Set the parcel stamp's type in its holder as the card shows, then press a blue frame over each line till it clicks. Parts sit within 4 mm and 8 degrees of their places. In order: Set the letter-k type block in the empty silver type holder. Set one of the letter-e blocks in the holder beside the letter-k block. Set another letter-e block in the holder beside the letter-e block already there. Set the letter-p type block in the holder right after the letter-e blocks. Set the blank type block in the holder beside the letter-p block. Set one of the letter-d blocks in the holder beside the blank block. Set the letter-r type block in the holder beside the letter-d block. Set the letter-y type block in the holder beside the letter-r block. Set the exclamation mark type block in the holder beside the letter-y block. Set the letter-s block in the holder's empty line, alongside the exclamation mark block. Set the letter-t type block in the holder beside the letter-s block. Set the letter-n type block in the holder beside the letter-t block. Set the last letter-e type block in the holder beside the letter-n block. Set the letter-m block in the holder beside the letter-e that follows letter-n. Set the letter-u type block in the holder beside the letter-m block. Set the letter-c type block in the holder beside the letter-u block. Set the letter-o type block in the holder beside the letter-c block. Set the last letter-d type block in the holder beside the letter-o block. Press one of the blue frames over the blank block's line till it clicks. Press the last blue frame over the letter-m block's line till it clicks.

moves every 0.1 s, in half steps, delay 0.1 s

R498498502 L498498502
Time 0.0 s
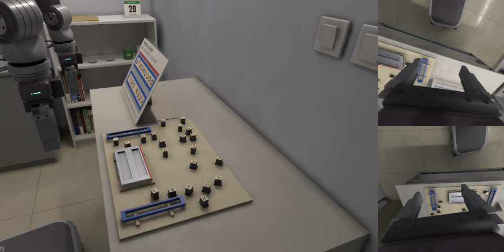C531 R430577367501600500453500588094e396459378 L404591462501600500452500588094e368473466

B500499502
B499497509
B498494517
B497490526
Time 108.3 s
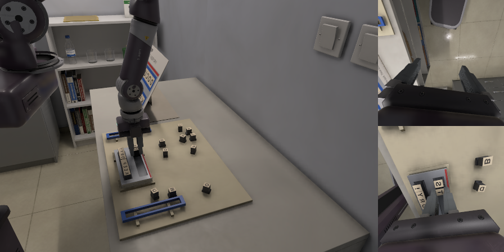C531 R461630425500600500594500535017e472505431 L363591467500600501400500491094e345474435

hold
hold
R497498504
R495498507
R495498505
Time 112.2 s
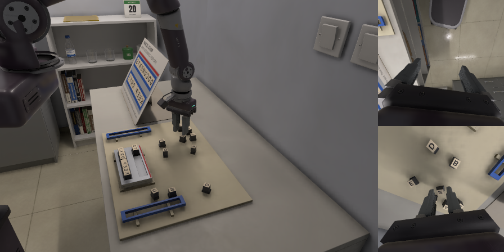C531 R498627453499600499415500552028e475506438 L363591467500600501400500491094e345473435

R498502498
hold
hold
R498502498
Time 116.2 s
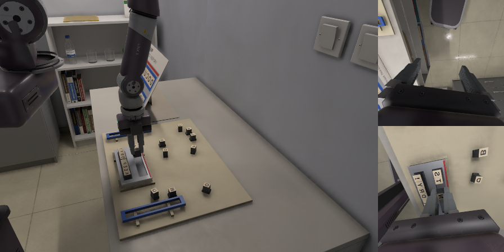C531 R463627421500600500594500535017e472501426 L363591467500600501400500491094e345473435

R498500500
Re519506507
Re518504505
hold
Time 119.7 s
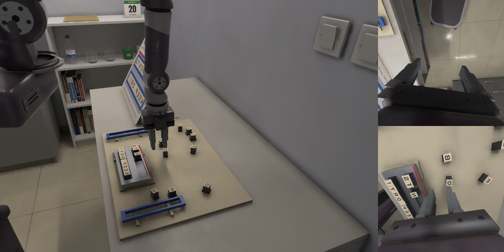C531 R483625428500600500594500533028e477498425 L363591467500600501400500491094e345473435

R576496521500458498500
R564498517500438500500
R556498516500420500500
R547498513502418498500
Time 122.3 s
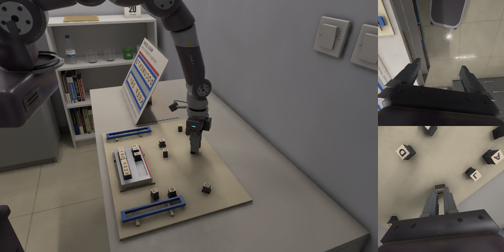C531 R511633436500600500529500596017e483512426 L363591467500600501400500491094e345473435

R494448497500506500500
R485454492500522502500
R474466486500540502500
R459480478500562500500
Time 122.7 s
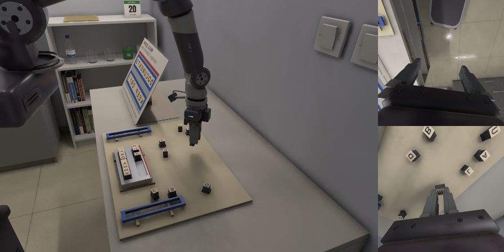C531 R509624436500600500537500593017e481503425 L363591467500600501400500491094e345473435

R445494472498576500500
R436498468500576500500
R428498465500568500500
R415498459500550500500
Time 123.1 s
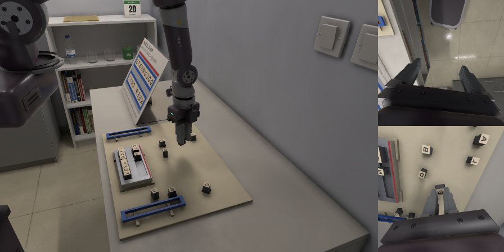C531 R498622430501600500578500562017e479498423 L363591467500600501400500491094e345473435

R408498454500532502500
R404496452500518502500
R406498452500510500500
R421502460500506500500
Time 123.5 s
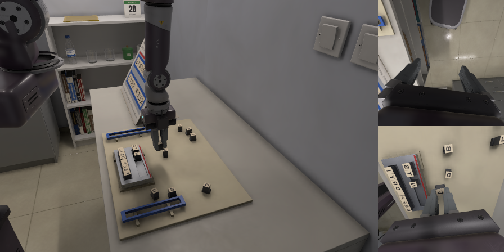C531 R478621421500600500593500538017e476495420 L363591467500600501400500491094e345473435

R442506471
R468514483498502502500
R485522492
R494518497500500500500
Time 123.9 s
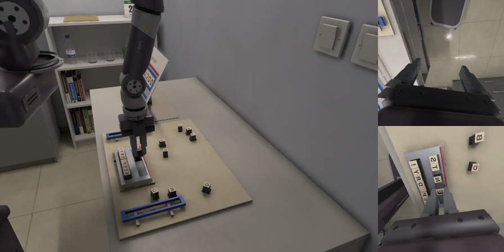C531 R466623414500600500594500535017e476497418 L363591467500600501400500491094e345473435

R496512499
hold
hold
hold
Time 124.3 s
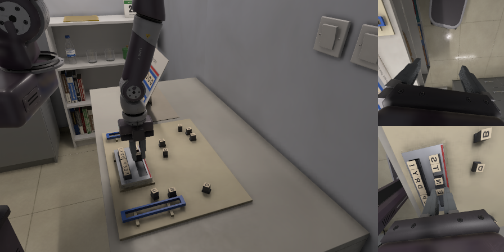C531 R465627414500600500594500534017e476501418 L363591467500600501400500491094e345473435

hold
hold
R500502500
R500504500
R500506500
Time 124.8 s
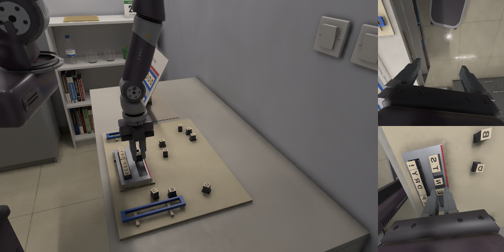C531 R465627414500600500594500535017e476501418 L363591467500600501400500491094e345473435

R498508498
R498510498
R498508500
R498508500
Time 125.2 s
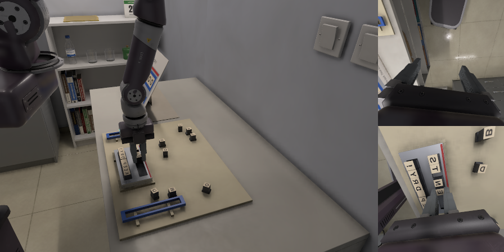C531 R465629414500600500594500535017e477503418 L363591467500600501400500491094e345473435

R498508498
R500508498
R498498500
hold
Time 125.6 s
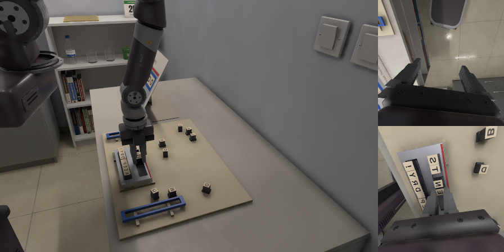C531 R465630414500600500594500535017e477505418 L363591467500600501400500491094e345474435

hold
R500498498
hold
hold
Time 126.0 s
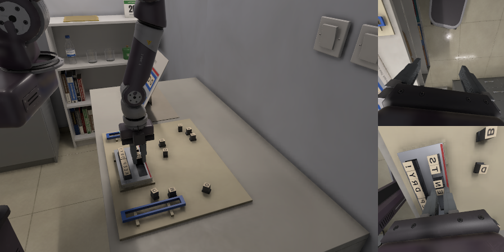C531 R465630414500600500594500535017e477505418 L363591467500600501400500491094e345473435

R495498507
R491498517
R491498519
R491498517
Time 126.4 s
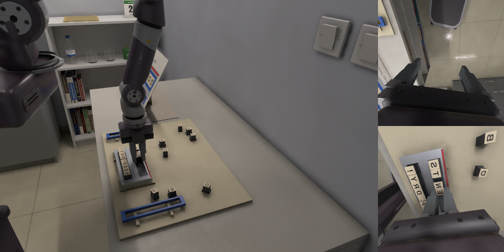C531 R464630417500600499594500535017e476505421 L363591467500600501400500491094e345473435

R494498511
hold
hold
hold
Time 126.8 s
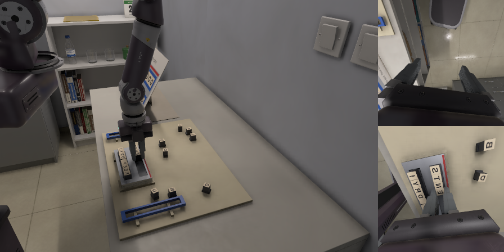C531 R464630419500600499594500535017e475505424 L363590467500600501400500491094e345473435

R498498500502500500511
hold
R498492500
R498486500
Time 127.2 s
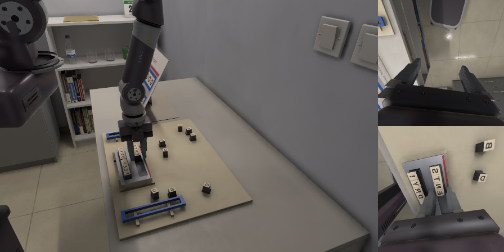C531 R464630419500600500594500535028e475505424 L363591467500600501400500491094e345473435

R500478498
R503474492500498500500
R515480480500496498500
R528490464500494500500
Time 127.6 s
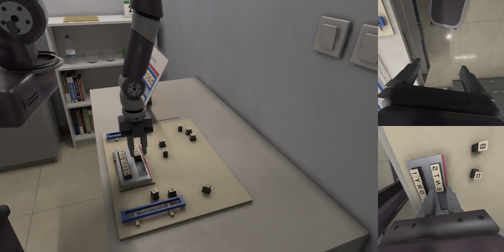C531 R465625417501600500593499536028e475499420 L363591467500600501400500491094e345473435

R547496444500488500500
R561498428500486500500
R571498417
R573500414
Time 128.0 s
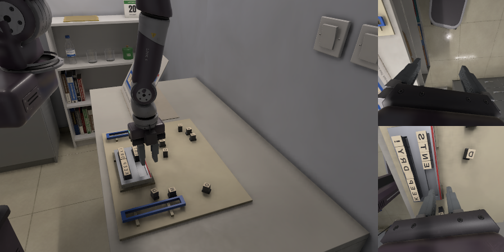C531 R476625405500600501590500543028e479498407 L363591467500600501400500491094e345474435

R566500421498506500500
R554502435498512500500
R539508457498512498500
R524512475500508498500
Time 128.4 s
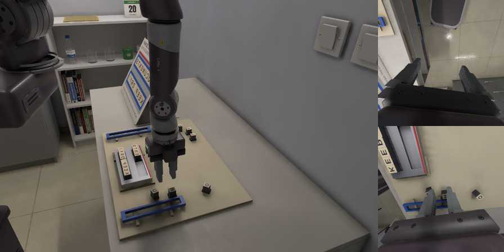C531 R490625388500600500593500538028e481499390 L363590467500600501400500491094e345473435

R510512487500504500500
R503508496
hold
hold
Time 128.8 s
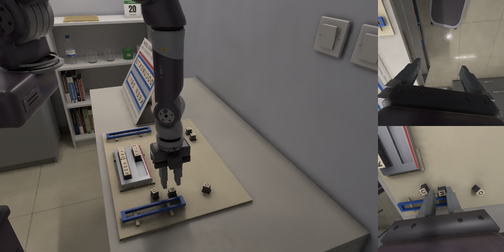C531 R492628386500600500594500535028e482502388 L363591467500600501400500491094e345473435

hold
R500504500
R500510500
R500518500500502500500
R500522500
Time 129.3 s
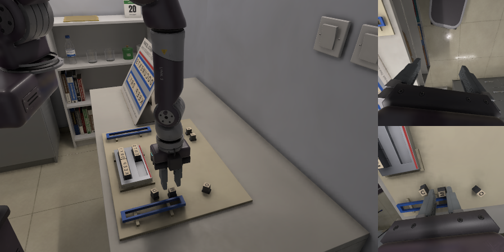C531 R492630386500600500594500535028e483504388 L363590467500600501400500491094e345473435

R500518500
R498512500500500498484
hold
hold
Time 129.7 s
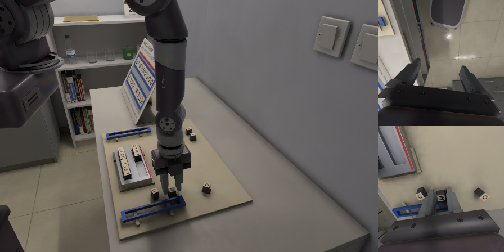C531 R493634386500600500594500535028e484507388 L363590467500600501400500491094e345473435

R498498500
hold
R498490500
R498476500
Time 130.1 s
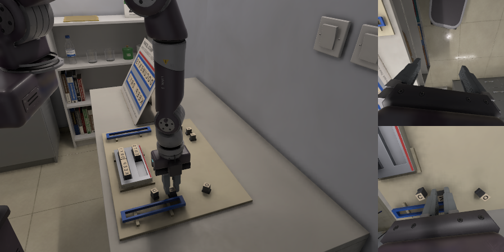C531 R492633386500600500594500535017e483507388 L363591467500600501400500491094e345473435

R496458501
R491448507500498500500
R479454519500494502500
R465468533500488502500
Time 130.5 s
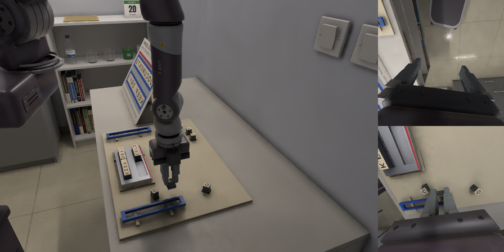C531 R491625387501600500593499536017e481500388 L363591467500600501400500491094e345473435

R455484544500476500500
R450492549500462500500
R455498542502444500500
R463500533502428500500
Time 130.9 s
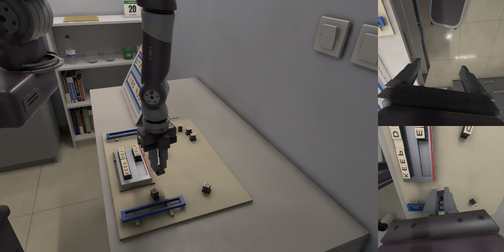C531 R481622398500600500578500562017e479495398 L363591467500600501400500491094e345473435

R474498523500414500500
R477498517500402500500
R479498517502394500500
R481498517502394500500
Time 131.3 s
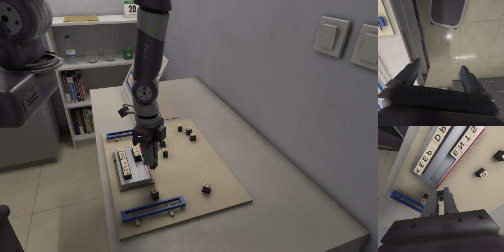C531 R476622403501600500517500599017e478495403 L363591467500600501400500491094e345473435

R481498517500396500500
R480498515500396500500
R480498515500394500500
R481498517500394500500
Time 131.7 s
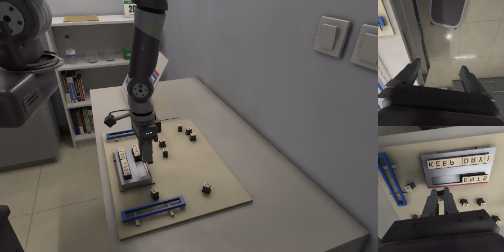C531 R472622407500600500440500580017e476495408 L363591467500600501400500491094e345473435

R481498517500394500500
R481498517500392500500
R482498515502396500500
R482500514502404500500
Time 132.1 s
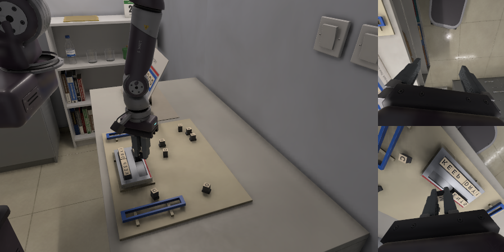C531 R468621411500600500402500521017e475495412 L363591467500600501400500491094e345473435

R484502510500424500500
R489506508500444500500
R493514505500468500500
R496520499500486498500
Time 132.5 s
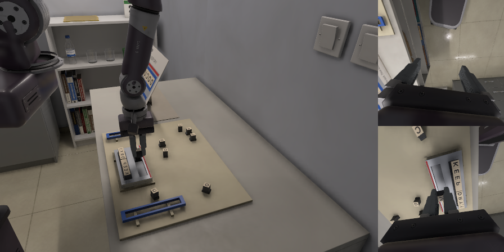C531 R466623413500600500405500469017e474496415 L363591467500600501400500491094e345473435

R498518498
R498512498
hold
R498500500
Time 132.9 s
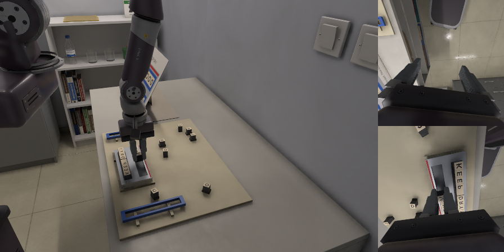C531 R466627413501600500406501465017e475501416 L363591467500600501400500491094e345473435

Re531506507
Re533508507
Re526504504
hold
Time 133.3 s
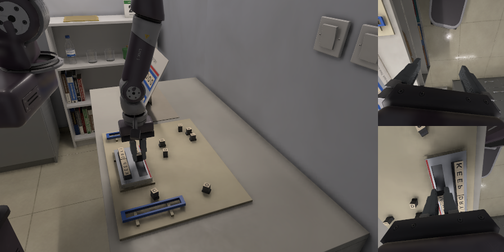C531 R466627413501600500406501465017e476501416 L363591467500600501400500491094e345473435

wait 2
R496500499
R496504499
R496506499
R496508499
R498508500500498500500
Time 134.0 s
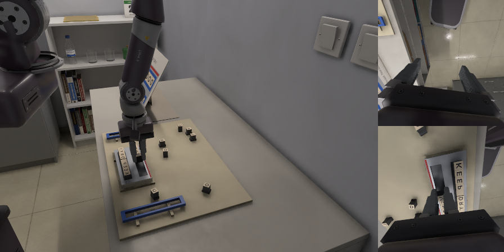C531 R465628413501600500406500465017e476502417 L363591467500600501400500491094e345473435

R500508498
R498510498
R496510499
R496508499
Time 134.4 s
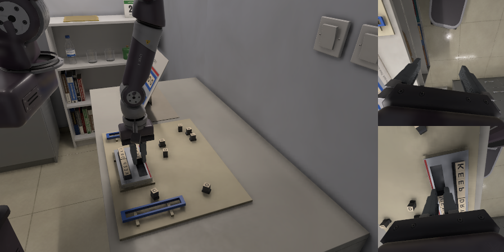C531 R466630413501600500406500465017e477505417 L363591467500600501400500491094e345473435

R498498500
hold
hold
hold
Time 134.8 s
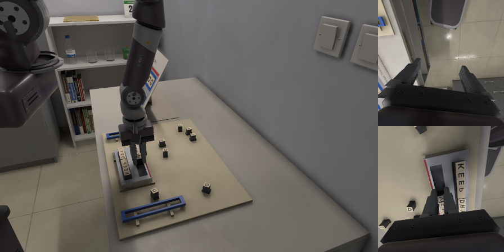C531 R465631414501600500406500465017e476505417 L363591467500600501400500491094e345474435

R498498498
hold
R496498499
R495498503
R493498505
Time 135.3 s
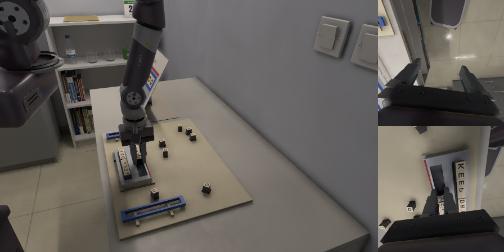C531 R465631414501600500406501465017e476505417 L363591467500600501400500491094e345473435

R495498505
R496498501
hold
hold
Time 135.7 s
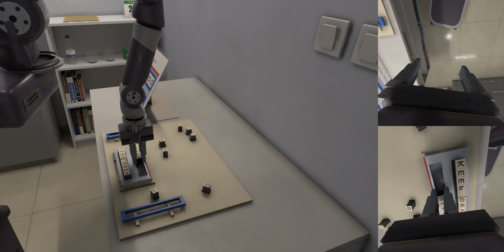C531 R465630415501600500406501465017e476505419 L363591467500600501400500491094e345473435

R496498499502500502511
hold
R498492500500500500500
R500484500
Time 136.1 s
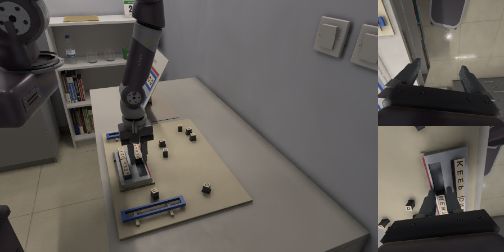C531 R465630415500600500406500465028e476505418 L363591467500600501400500491094e345473435

R500474502
R503472507500496500500
R515480524500490500500
R524490546500482500500
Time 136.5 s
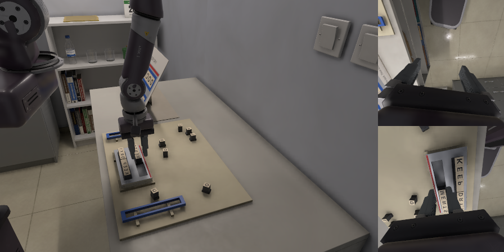C531 R466625417500600500408500462028e474499420 L363591467500600501400500491094e345473435

R538496572500476500500
R549498592500472500500
R554498603500472500500
R555498605502472500500
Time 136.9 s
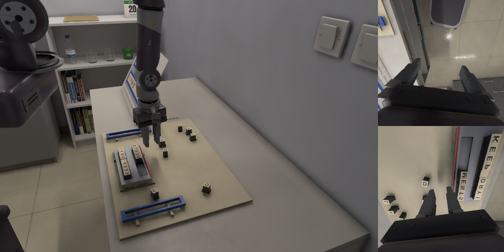C531 R475625434500600499416500446028e471498430 L363591467500600501400500491094e345473435

R556498601502462500500
R553498597500446498500
R546498588502428500500
R543498581502414500500
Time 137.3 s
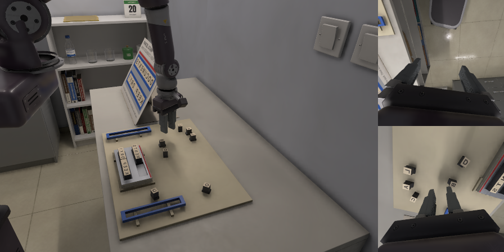C531 R488625458500600499446499416028e469502443 L363591467500600501400500491094e345473435

R538500570502412500500
R532502559502418498500
R522506544502438498500
R514510526502462500500
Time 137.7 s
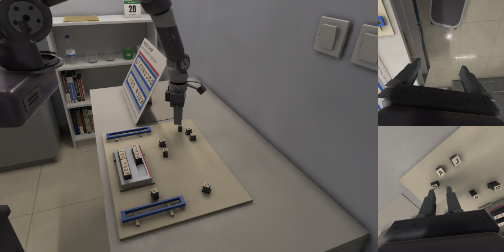C531 R495625471500600499498499400028e468507448 L363591467500600501400500491094e345473435

R506510511502482500500
R500508502502494498500
hold
hold
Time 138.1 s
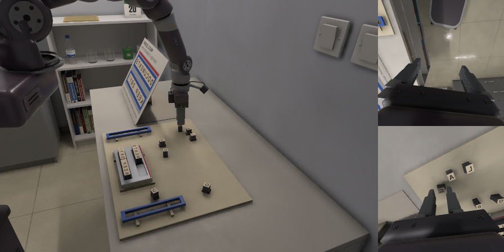C531 R496628474500600500511500401028e469511449 L363591467500600501400500491094e345473435

hold
R500502498
R501510496
R501518496
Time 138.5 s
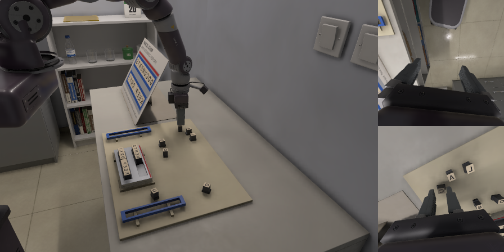C531 R496629474500600500511500401028e469512449 L363591467500600501400500491094e345473435

R500522498
R500518498
R498512498500500500484
R498504498
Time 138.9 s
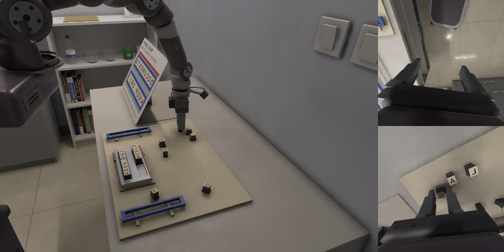C531 R497633473500600500511500401023e469516449 L363591467500600501400500491094e345473435

hold
hold
hold
R498490498
R496478497
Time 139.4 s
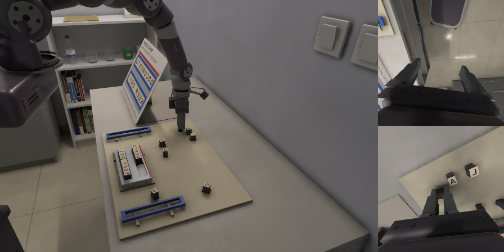C531 R497633473500600500511500401017e469517449 L363591467500600501400500491094e345473435

R497458495500502500500
R494444489500510500500
R485450467500528500500
R476468446500550500500
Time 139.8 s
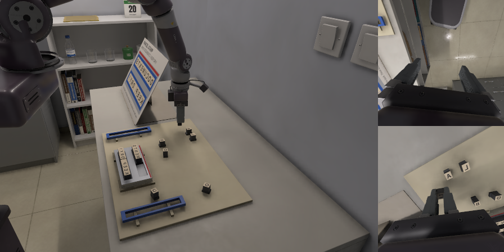C531 R496624472501600500505500400017e469509448 L363591467500600501400500491094e345473435

R463484422500576502500
R454494400500592502500
R448498387498588500500
R444498383498578500500
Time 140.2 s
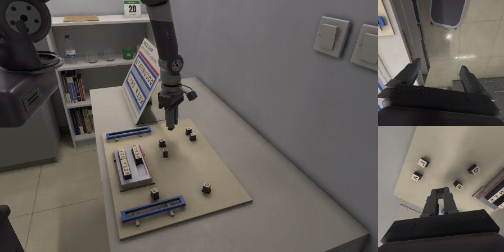C531 R488622453501600501448501414017e469499441 L363591467500600501400500491094e345473435

R443498380498562502500
R443498380500546502500
R446498387500538502500
R449498392498536500500
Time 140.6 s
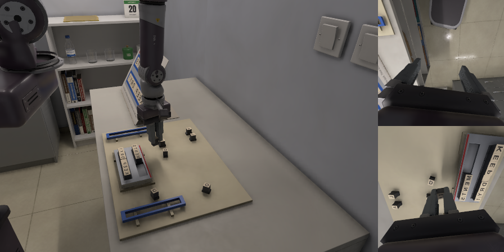C531 R475622428500600501417501444017e472495428 L363591467500600500400500491094e345473435

R456502411498532500500
R467506435498526500500
R481514461498514500500
R490522482498506500500
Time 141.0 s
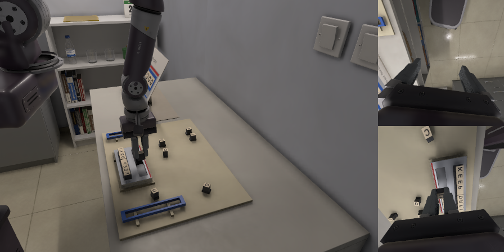C531 R467623410500600501407501464017e475496413 L363590467500600501400500491094e345473435

R495520493
R498512500
R498506500
hold
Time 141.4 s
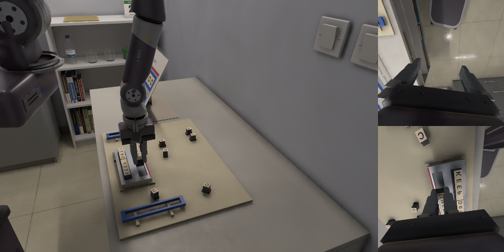C531 R467627409500600500406500465017e477501412 L363591467500600501400500491094e345473435

hold
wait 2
R500500502
R499504504
R499506504
